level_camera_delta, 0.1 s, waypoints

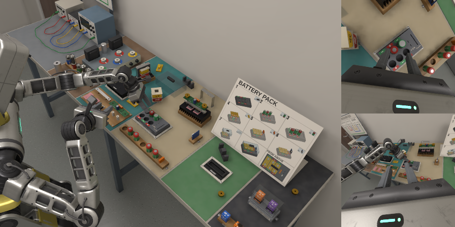R -242 833 847, 29 38 88, 95 3 -32, 35. L -106 1091 1115, 49 86 -13, -13 -7 -99, 44. Base. Camera 1186, 0 71 70, 100 -1 0

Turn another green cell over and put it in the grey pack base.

R560589505474516514500 L478459485471503484500
